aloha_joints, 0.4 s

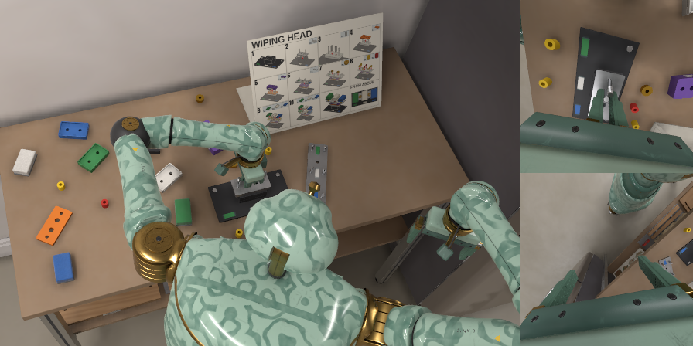R joints 20 134 7 131 164 -91 60, 300 -323 307, 0 0 -100, 0 100 0, 110. L joints 92 40 -94 113 114 -102 51, 438 151 73, 1 -1 -100, 81 59 0, 11. Torso joints 320. Base. Camera -357 3 1506, 50 7 -86, 30 -95 9
[1.600, 0.696, -1.633, 1.964, 1.987, -1.772, 0.885, 0.10, 0.348, 2.345, 0.118, 2.290, 2.857, -1.597, 1.052, 1.00, 0.320, 0.000, 0.000, 0.000]

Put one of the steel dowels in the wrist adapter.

[1.589, 0.695, -1.634, 1.960, 1.972, -1.764, 0.879, 0.00, 0.347, 2.345, 0.118, 2.290, 2.858, -1.597, 1.052, 1.00, 0.320, 0.000, 0.000, 0.000]
